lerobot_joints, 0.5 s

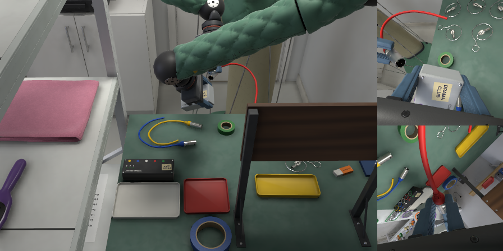R joints 101 1 -105 127 -143 65 -51, 468 325 235, 46 60 -65, -41 80 45, 18. L joints -52 125 34 114 128 -92 -7, 557 389 217, -64 1 -77, 56 69 -46, 60. Torso joints 737. Camera 1157 1017 924, -46 -55 -69, -76 65 -1
{"right_j1.pos": 101.0, "right_j2.pos": 1.0, "right_j3.pos": -104.6, "right_j4.pos": 127.4, "right_j5.pos": -143.0, "right_j6.pos": 65.1, "right_j7.pos": -51.0, "right_grip.pos": 16, "left_j1.pos": -51.5, "left_j2.pos": 125.0, "left_j3.pos": 34.2, "left_j4.pos": 114.4, "left_j5.pos": 127.8, "left_j6.pos": -91.6, "left_j7.pos": -7.2, "left_grip.pos": 54, "t1.pos": 737.1}

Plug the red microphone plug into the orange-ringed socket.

{"right_j1.pos": 101.0, "right_j2.pos": 2.6, "right_j3.pos": -104.0, "right_j4.pos": 128.7, "right_j5.pos": -146.5, "right_j6.pos": 58.4, "right_j7.pos": -54.9, "right_grip.pos": 0, "left_j1.pos": -50.7, "left_j2.pos": 129.2, "left_j3.pos": 32.5, "left_j4.pos": 113.9, "left_j5.pos": 130.2, "left_j6.pos": -92.5, "left_j7.pos": -14.4, "left_grip.pos": 45, "t1.pos": 736.6}
